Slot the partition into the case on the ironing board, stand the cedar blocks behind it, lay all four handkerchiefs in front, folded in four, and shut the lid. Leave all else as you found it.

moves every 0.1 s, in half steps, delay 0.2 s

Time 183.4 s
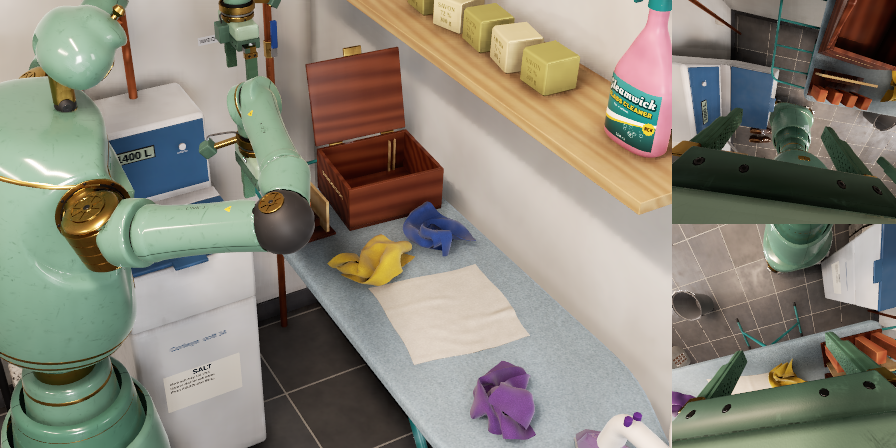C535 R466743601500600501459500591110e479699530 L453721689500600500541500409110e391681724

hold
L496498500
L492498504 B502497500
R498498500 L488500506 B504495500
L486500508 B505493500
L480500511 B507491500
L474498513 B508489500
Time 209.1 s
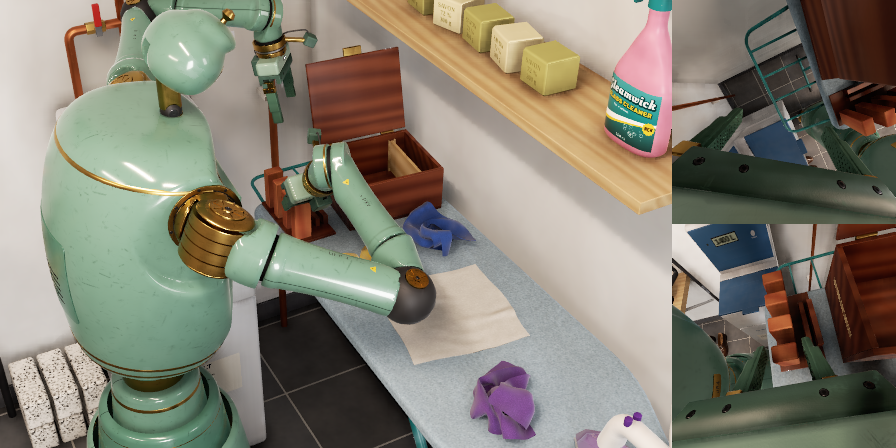C535 R481763639470574560589500545049e526745544 L472750709517598497481500402110e396707736

hold
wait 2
R500482498
R500464498
R498456500
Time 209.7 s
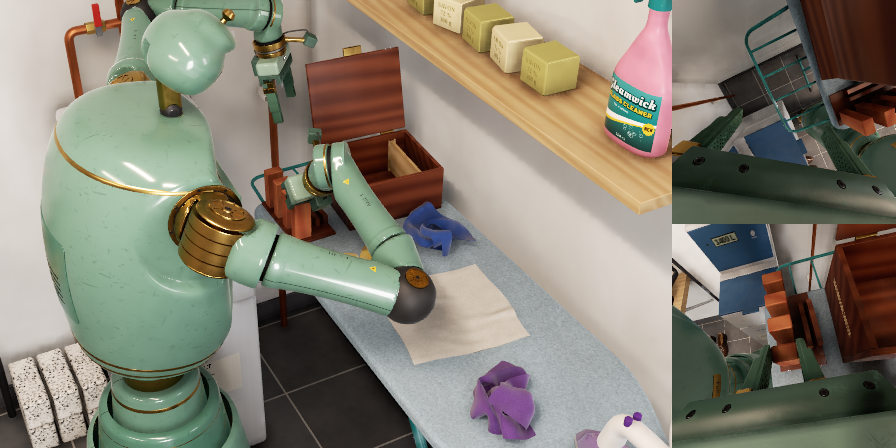C535 R481763640470574560589500545034e526745544 L472750709517598497481500402110e396707736

R498454500500502500500
R500452500
R500452500
R500450500
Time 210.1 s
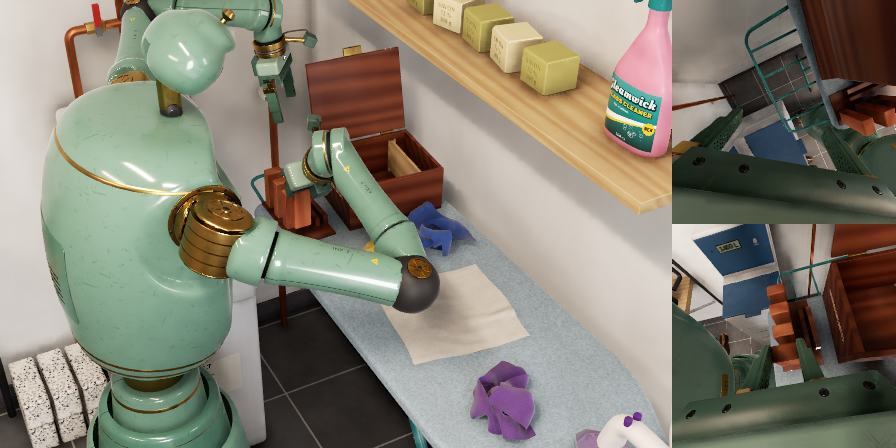C535 R481755639470574560589500545034e528740546 L472750709517598497481500402110e396707736

R502450502500502500500
R512458512500510500500
R523470521500518500500
R533478529500524500500
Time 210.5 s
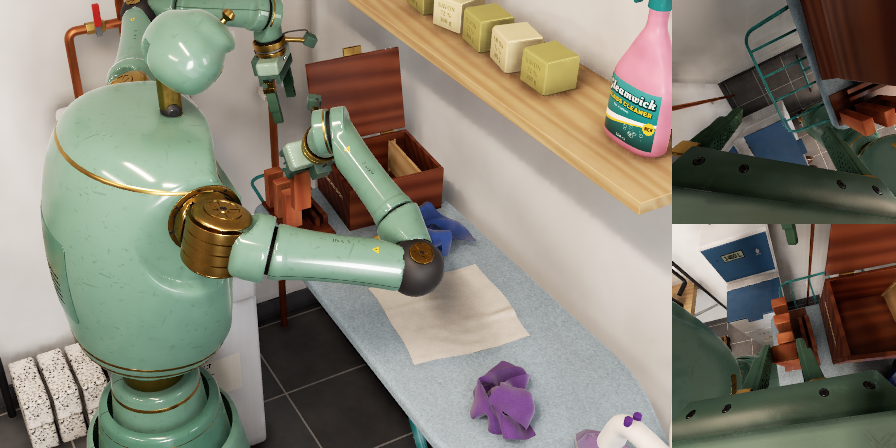C535 R482744640471574560590500544034e530734549 L472750709517598497481500402110e396707736

R535482533500528500500
R533488531500530500500
R531494529500532498500
R529496529500534498500
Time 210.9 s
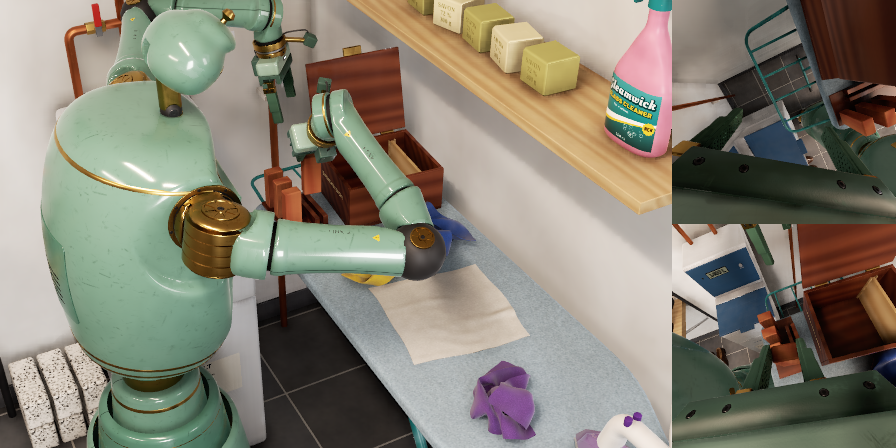C535 R488739645480574564596501529034e530729553 L472750709517598497481500402110e396707736

R527498527500534500500
R527498527502534500500
R529498527502536498500
R531498527500538498500
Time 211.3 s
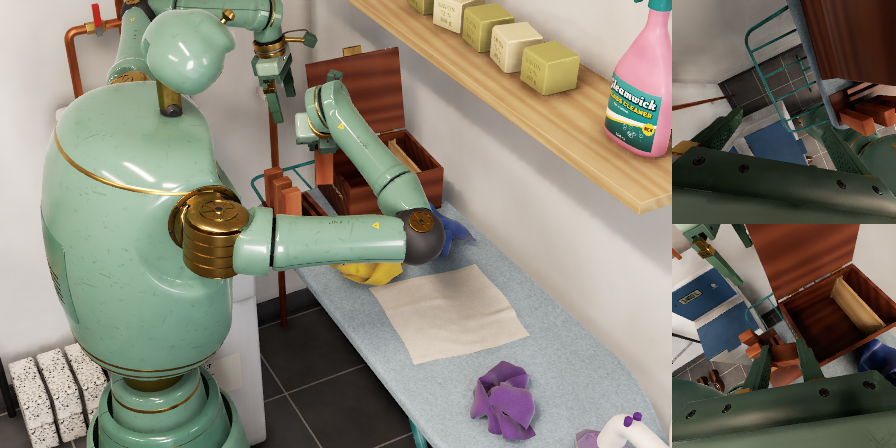C535 R494738652496575566600501505034e530725558 L472750709517598497481500402110e396707736

R531498527500538500500
R531498529500538500500
R529498527500538500500
R529498527500538498500
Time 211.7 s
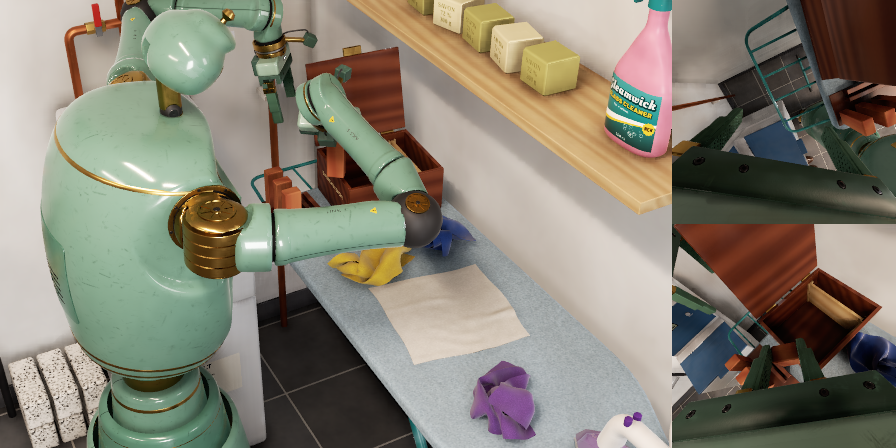C535 R501738658514574565598501478034e529721564 L472750709517598497481500402110e396707736

R529500525500536498500e487458536
R529498525500536498500e485448534
R529498523500536500500e483448532
R527498523500536500500e479452537
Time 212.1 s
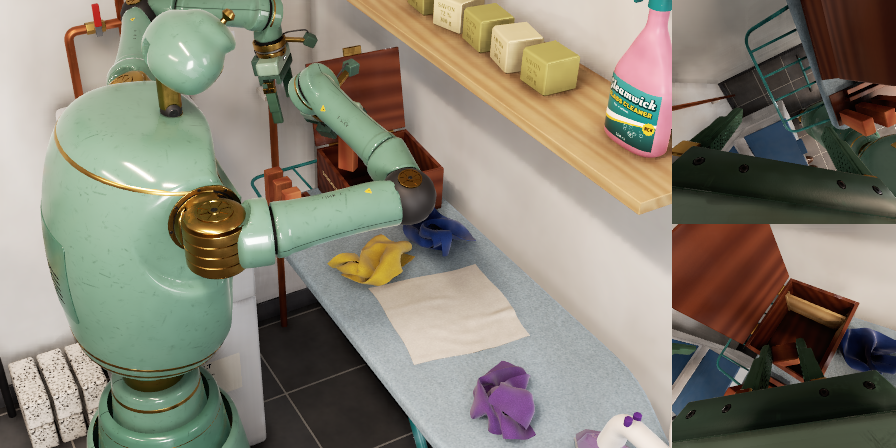C535 R507738664532575559588500452034e527715572 L472750709517598497481500402110e396707736

R527498523500534500500e477456537
R525498521500532500500e475458537
R523500519500532500500e473462537
R523498519500530498500e471462535
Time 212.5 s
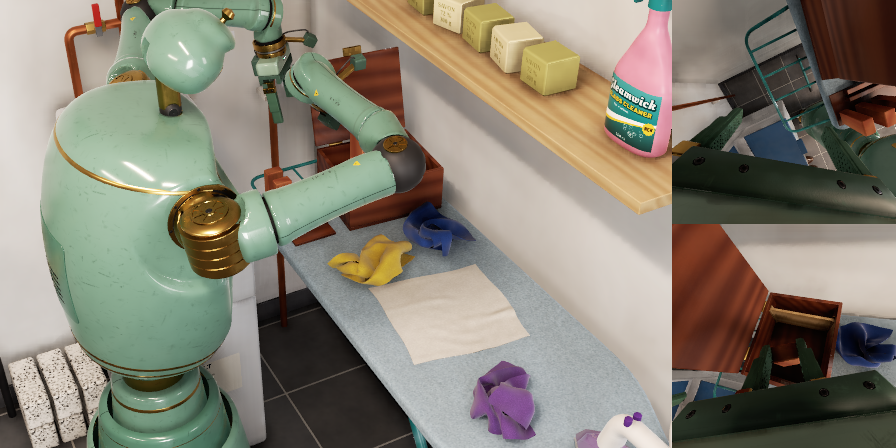C535 R514738669546575548572500431034e523704580 L472750709517598497481500402110e396707736

R523498521500528500500e469464535
R531500527504522502500e475476529
R539500535506514502500e483492522
R541500537508510502500
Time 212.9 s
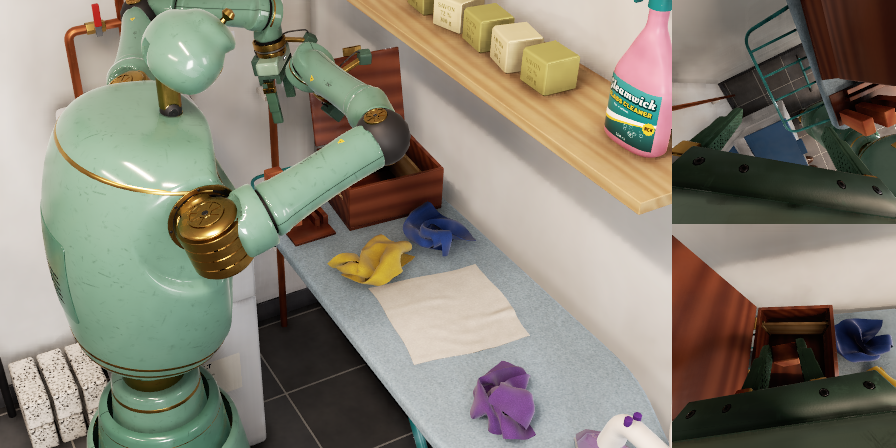C535 R519738674555575536555500416034e517696588 L472750709517598497481500402110e396707736

R537502537508510504500
R537502535508510504500
R535500535508508502500
R533500533508508502500
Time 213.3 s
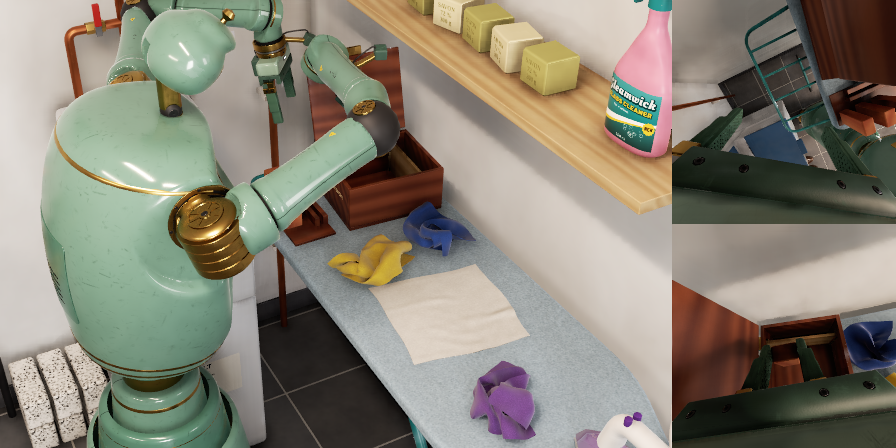C535 R527739682557575534546506411034e513697593 L472750709517598497481500402110e396707736

R531500531506508502500
R529500529506506502500
R527502527506506502500
R518500516
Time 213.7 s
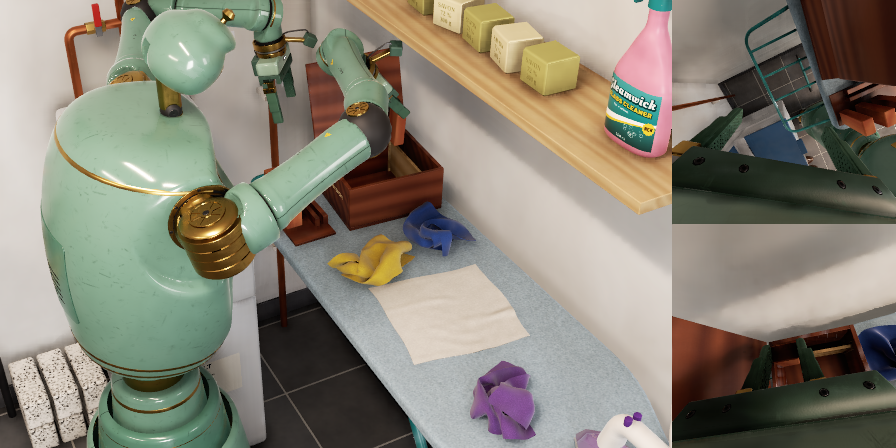C535 R535739689558574534539511409034e510701599 L472750709517598497481500402110e396707736

hold
R500498500502500500500
hold
R498500500500500500500
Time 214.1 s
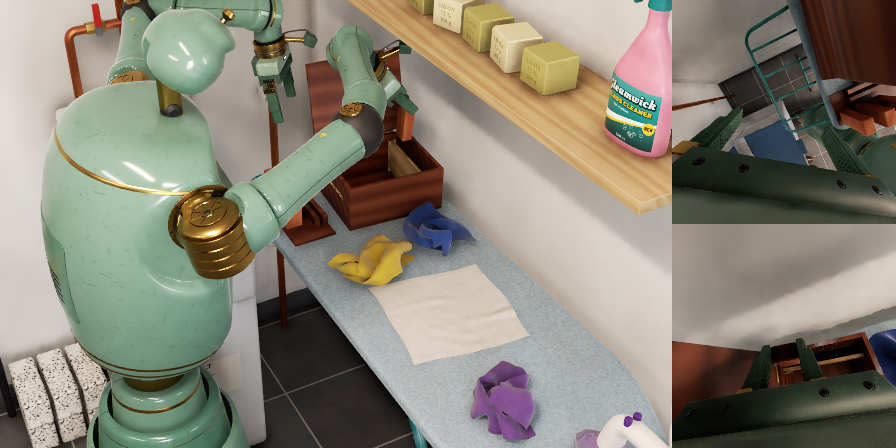C535 R539739693558574534537513408034e508703602 L472750709517598497481500402110e396707736

hold
hold
R500500498
R500504498
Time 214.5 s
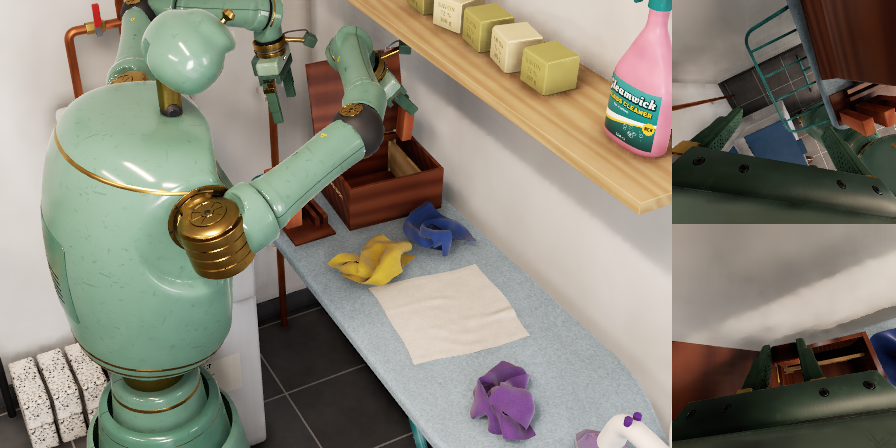C535 R538739693558574534536514408034e508703602 L472750709517598497481500402110e396707736

R500508500
R498510500
R498510500
R498508498
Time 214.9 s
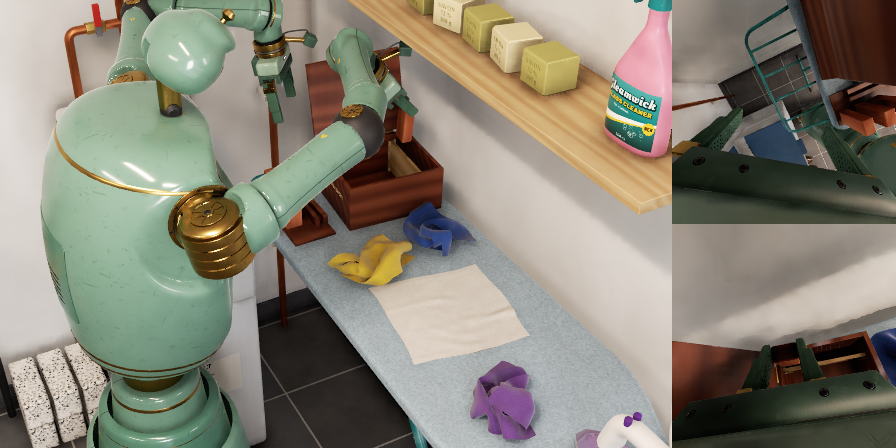C535 R539741693558574534536514408034e508704602 L472750709517598497481500402110e396707736

R500508498
R500508498
R500510498
R498510498
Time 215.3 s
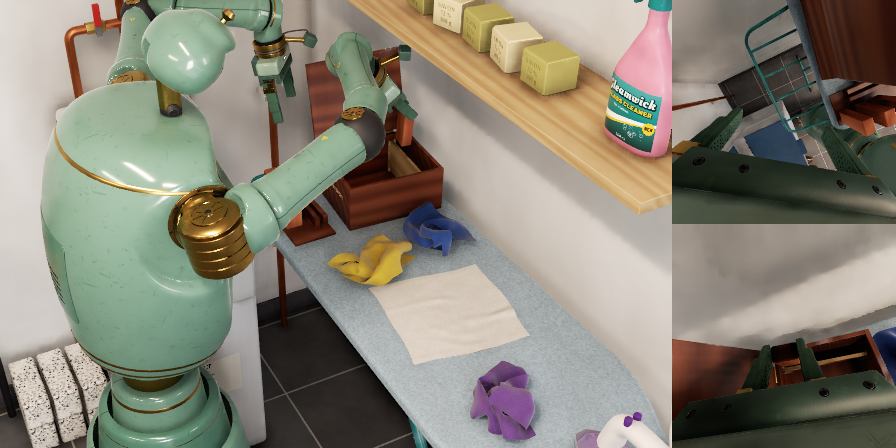C535 R539743693558574534536514408034e508705602 L472750709517598497481500402110e396707736

R498510500
R500510500
R500512500
R500510498e500496500
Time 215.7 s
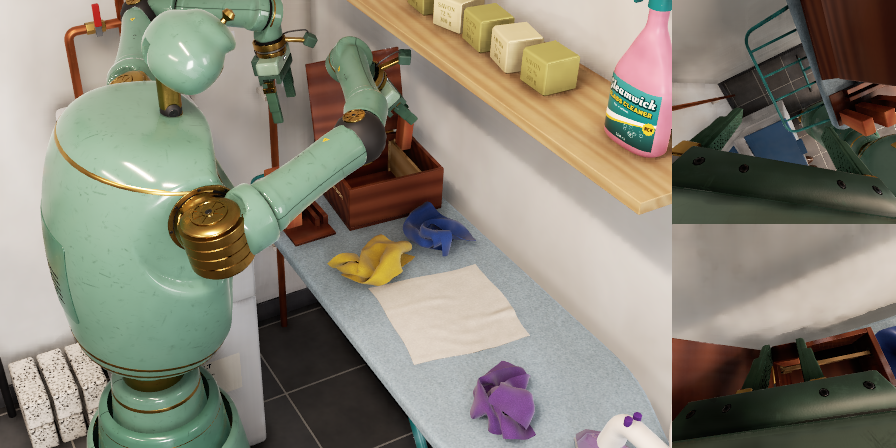C535 R538745693558574534536514408034e509706602 L472750709517598497481500402110e396707736

R498510498e498492502
R498508498
R498510500
R500512500
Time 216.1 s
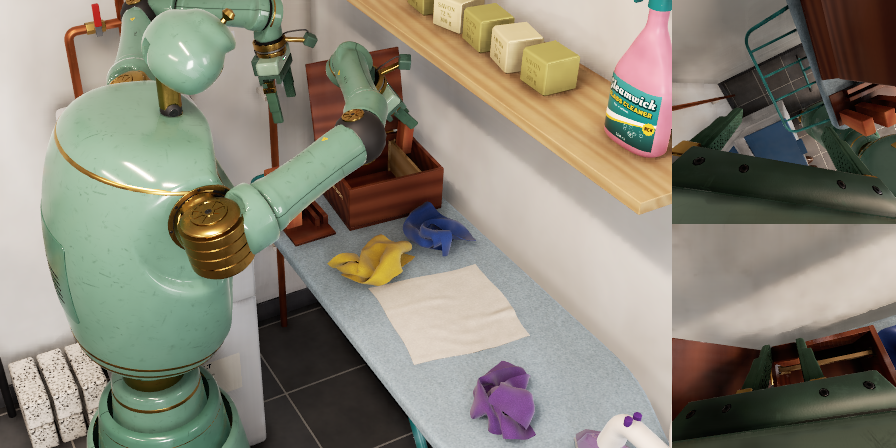C535 R538748693558574534536514408034e509706602 L472750709517598497481500402110e396707736

R500510498
R498510498
R498510498
R498510500
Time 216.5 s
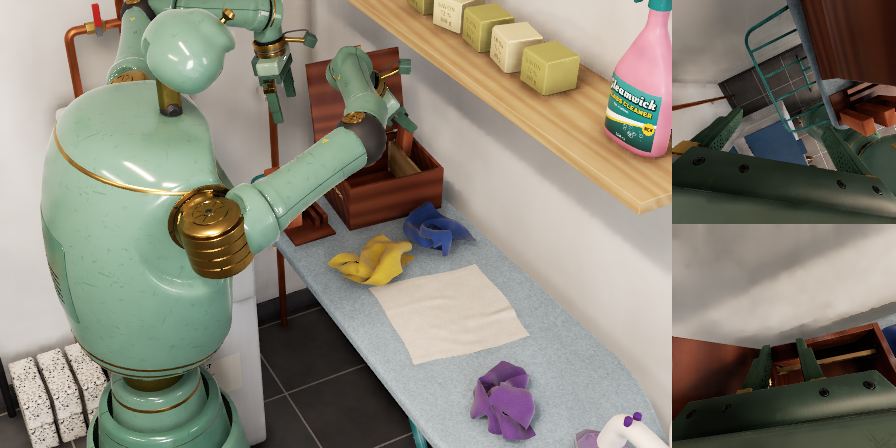C535 R539750693558574534536514408034e509707602 L472750709517598497481500402110e396707736

R500510500
R500510500
R500510498
R498510498
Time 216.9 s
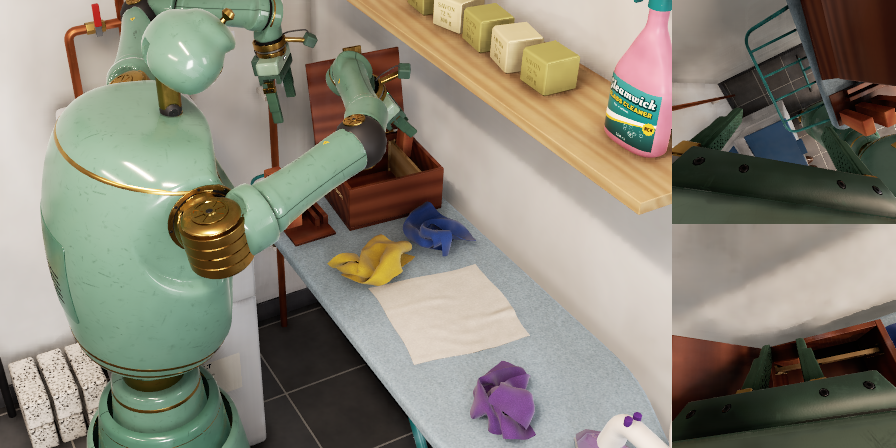C535 R539753693558574534536514408034e509708602 L472750709517598497481500402110e396707736

R498510500
R498510500
R500510498
R500508498
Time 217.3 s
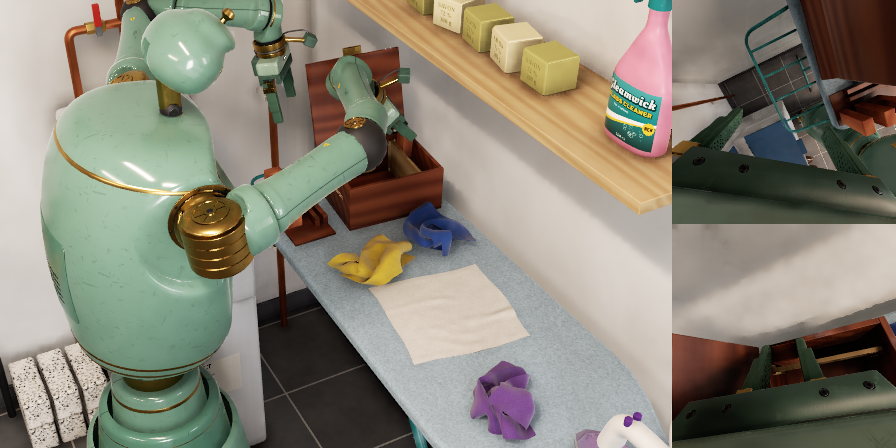C535 R538755693558574534536514408034e509710602 L472750709517598497481500402110e396707736

R500508498
R498510500
R498510500
R500508500
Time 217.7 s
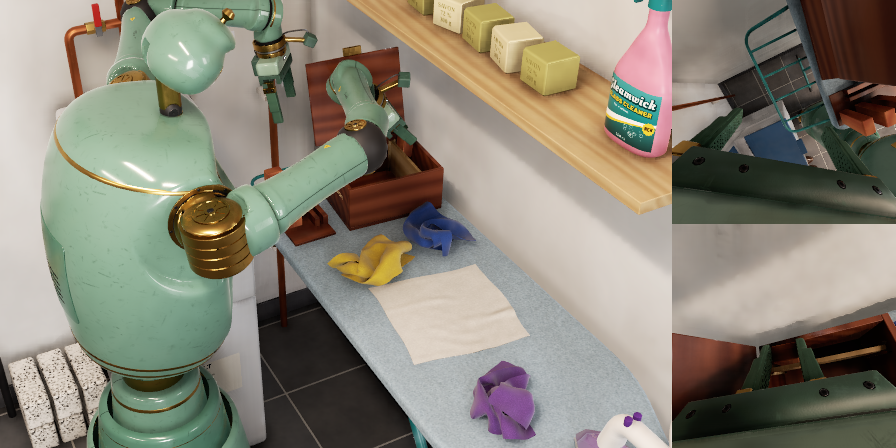C535 R539758693558574534536514408034e509711602 L472750709517598497481500402110e396707736

R500506498
R498504498
hold
hold
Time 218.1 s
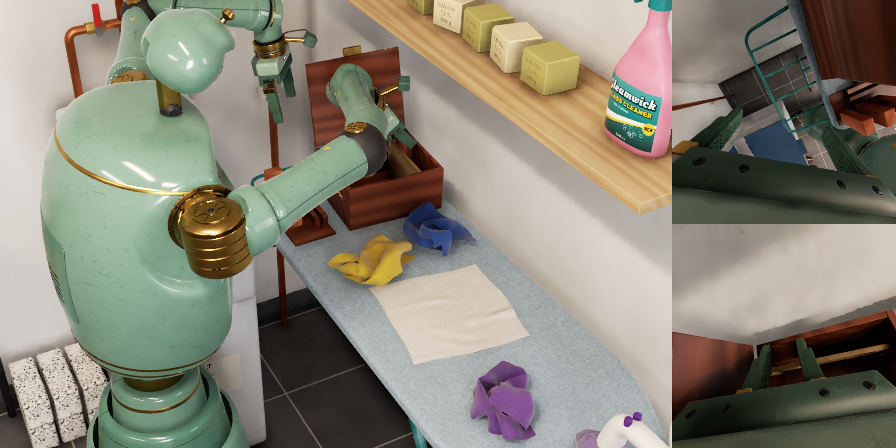C535 R538759693558574534536514408034e509712602 L472750709517598497481500402110e396707736

hold
R500498500500500500510
R500498500500500500506
hold
hold
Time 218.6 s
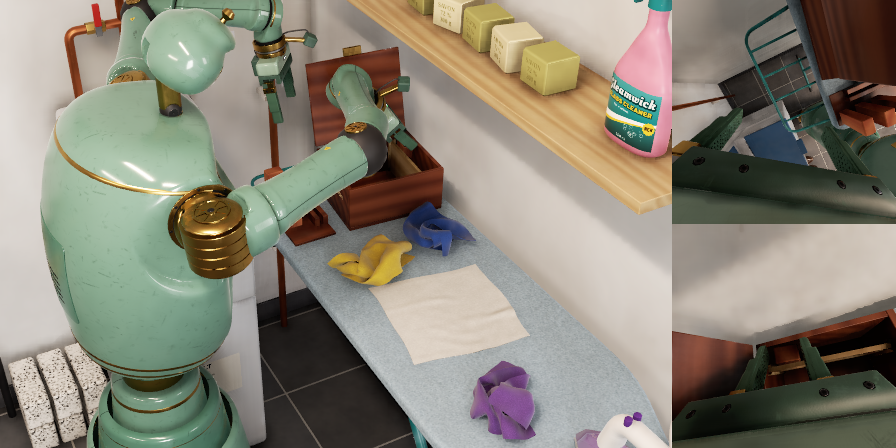C535 R539760693558574534536514408044e509712602 L472750709517598497481500402110e396707736

hold
hold
hold
hold
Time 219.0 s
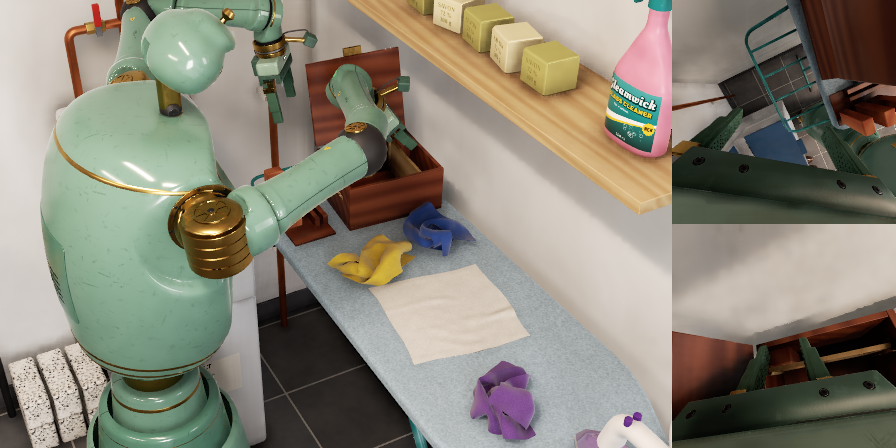C535 R538760693558574534536514408040e509712602 L472750709517598497481500402110e396707736

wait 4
R500490496
R500480494500498500503
R498472492498498498500
R498470488498496498504
R496470484496494498500
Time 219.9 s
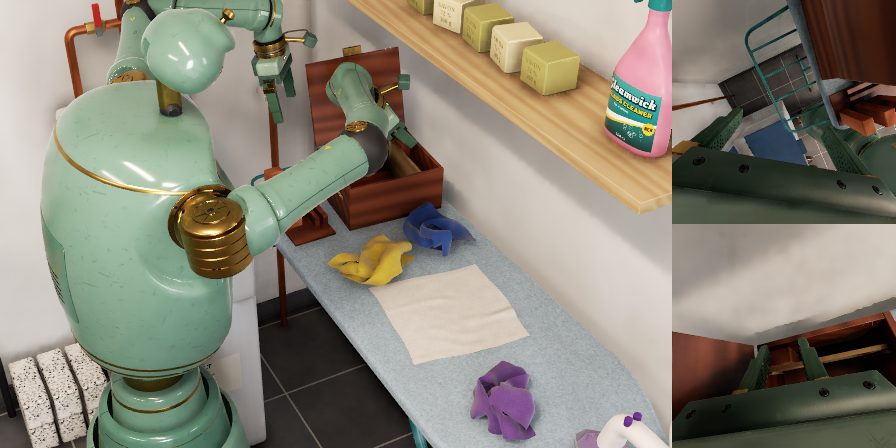C535 R538758692558574534537514408043e510711601 L472750709517598497481500402110e396707736

R496470482494492496503
R494474484494490496500
R494480486496492498500
hold
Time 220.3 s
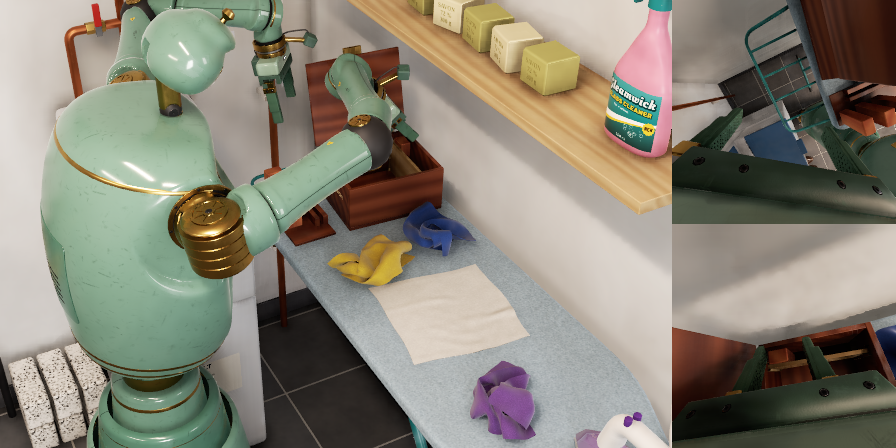C535 R538752689558574535541510409050e512706598 L472750709517598497481500402110e396707736

R500496496498500500500
hold
R498498500
hold
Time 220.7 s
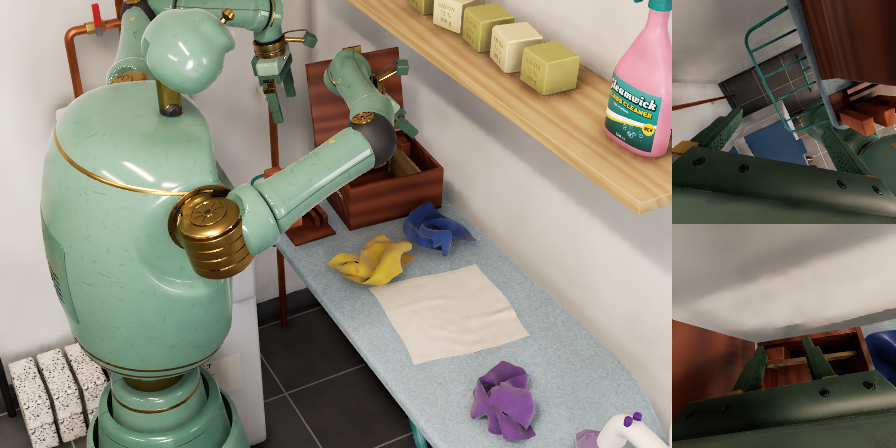C535 R537749688558574535544508411050e513704597 L472750709517598497481500402110e396707736

hold
R486498488500494498500
R471498479498490498500
R465496471496490498500
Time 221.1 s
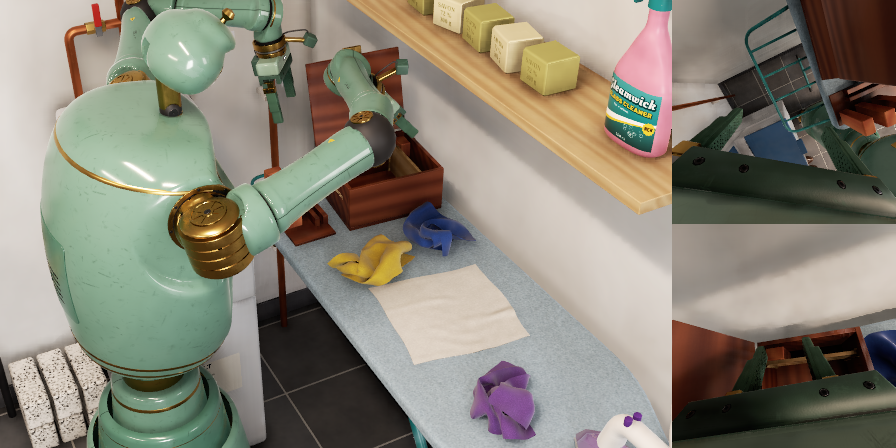C535 R537749688558574535544507411050e513704597 L472750709517598497481500402110e396707736

R463498471496488498500
R461498471496488498500
R461498469496488498500
R457498467496488498500
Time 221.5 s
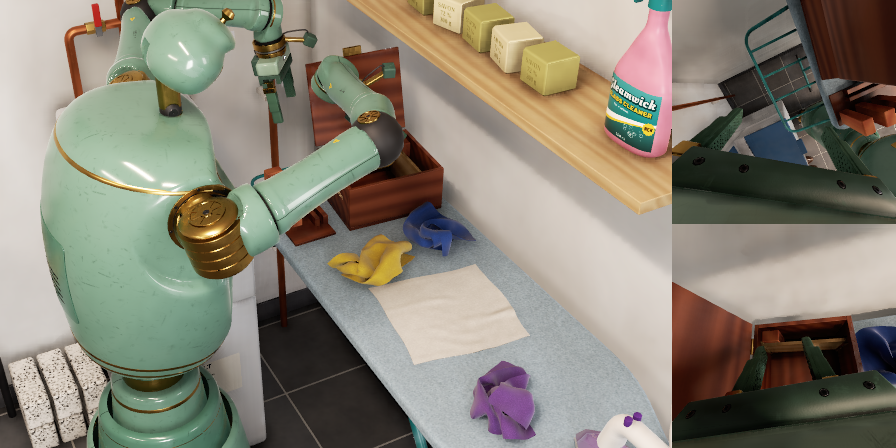C535 R529749682556573538552505415050e516701592 L472750709517598496481500402110e396707736

R455498465496486498500
R455498467496484498500
R457498469496480500500
R461498475498476500500
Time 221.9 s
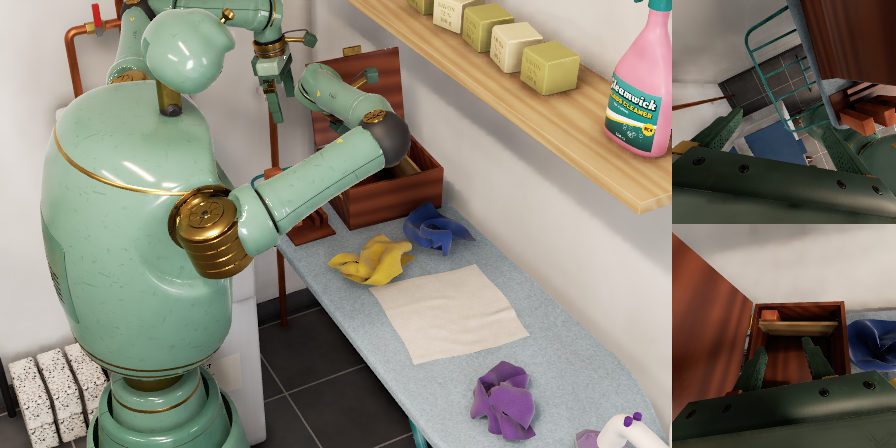C535 R520748675553573542561501421050e518698587 L472750709517598496481500402110e396707736

R467500479498472500500
R471502481498468500500
R470502483500466500500
R467502481500464502500
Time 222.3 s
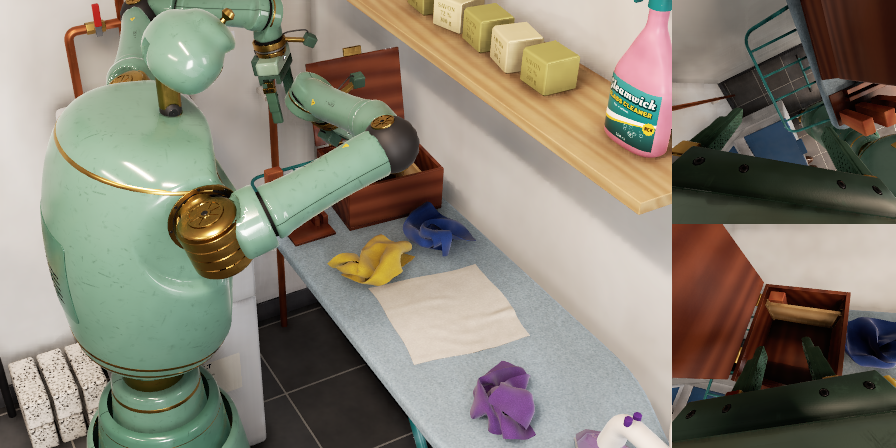C535 R513748670545574550574500433050e521697580 L472750709517598496481500402110e396707736

R465500481500464502500
R465500479500464500500
R465502479500462500500
R465502479500462500500
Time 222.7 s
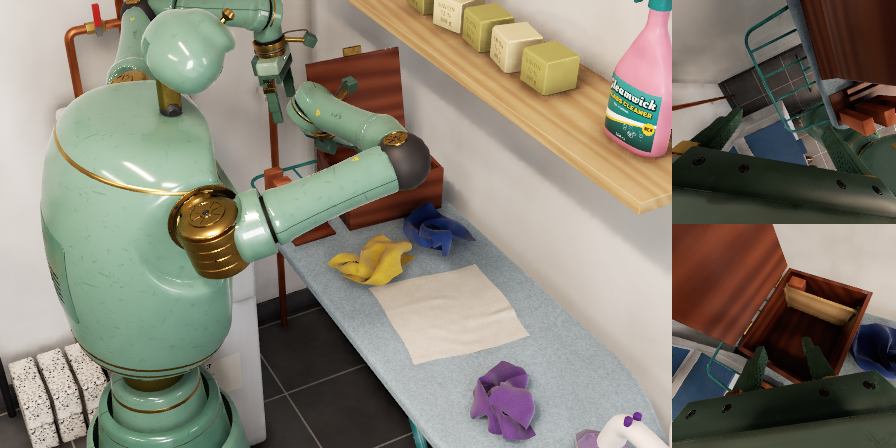C535 R506749666531574560589500455050e525700572 L472750709517598497481500402110e396707736

R465500479500462500500
R465500477500462500500
R465500477500464502500
R467502479500466502500
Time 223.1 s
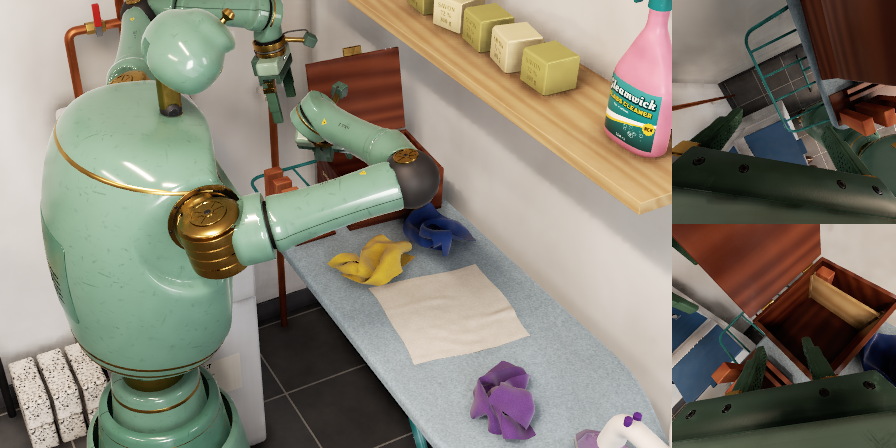C535 R498749662513574566598499481050e528703564 L472750709517598497481500402110e396707736

R467502479498466500500
R467502479500466500500
R469500479500468500500
R471500479500470500500
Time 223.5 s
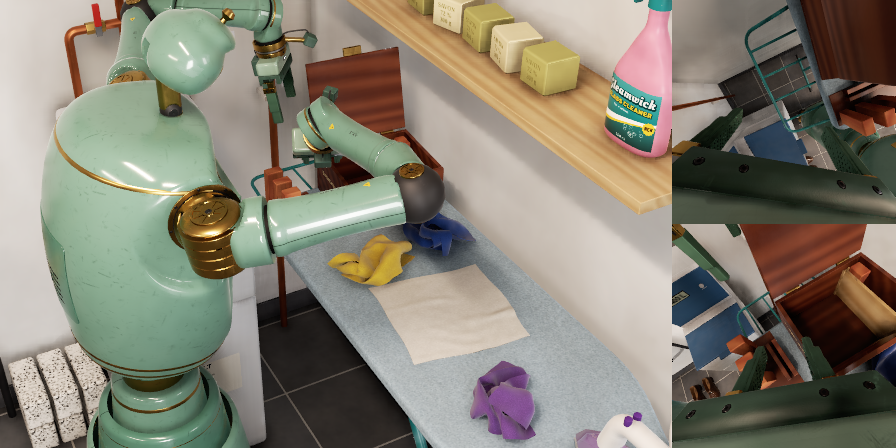C535 R492749657496574567600499507050e529706558 L472750709517598497481500402110e396707736

R471502481500472502500
R467510481500474502500
R461516481498474500500
R459520481498476500500
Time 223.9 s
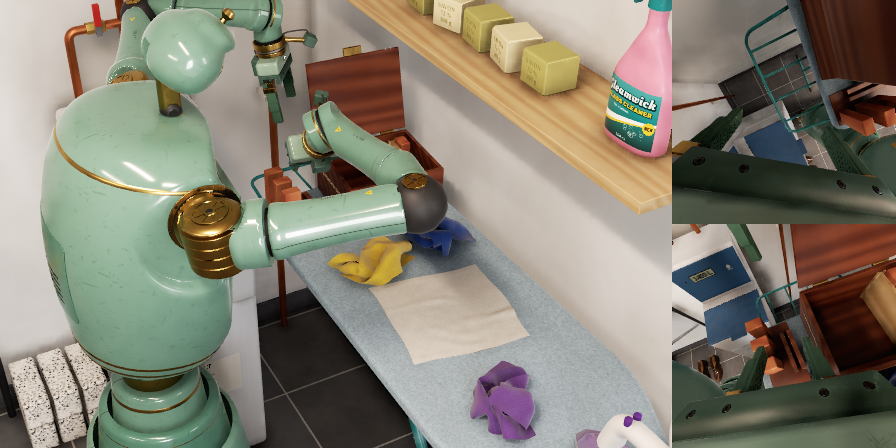C535 R485750653481574565596499528050e530708554 L472750709517598497481500402110e396707736

R462522483500478500500e502508500
R474530487500486500500
R488538492500494500500
R496542498
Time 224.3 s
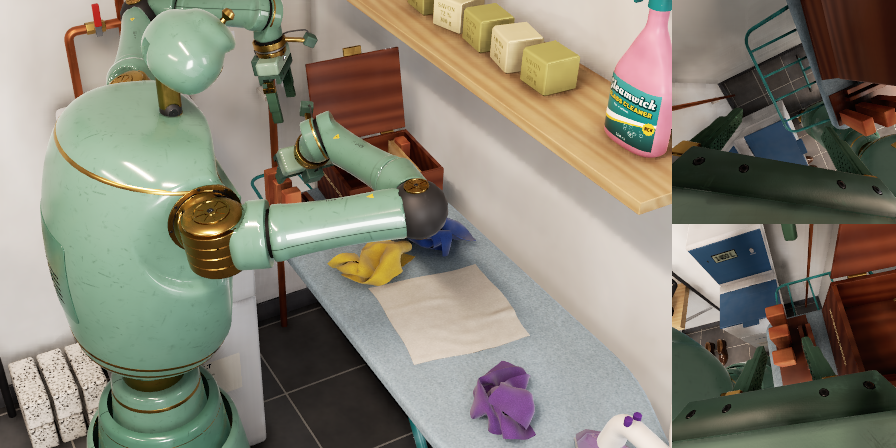C535 R478755649471574561590499544050e530710554 L472750709517598497481500402110e396707736

R498540498
R500522500
R500508500
hold
